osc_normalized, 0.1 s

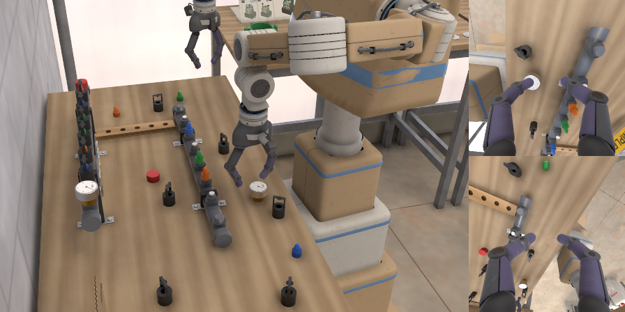R 289 -270 181, 0 0 -100, -96 -27 0, 35, tips 0 -27 146, 0 25 146. L 332 175 100, 0 0 -100, 99 14 0, 45, tips 0 31 146, 0 -30 146. Base. Camera 731 1107 840, -30 -77 -56, -94 35 1

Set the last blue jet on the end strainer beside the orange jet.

[-0.002, 0.000, 0.001, 0.000, 0.000, 0.000, 0.43, 0.000, 0.000, 0.000, 0.000, 0.000, 0.000, -0.002, 0.000, 0.001, 0.000, 0.000, 0.000, 0.29, 0.000, 0.000, 0.000, 0.000, 0.000, 0.000, -0.023, -0.066, 0.059]
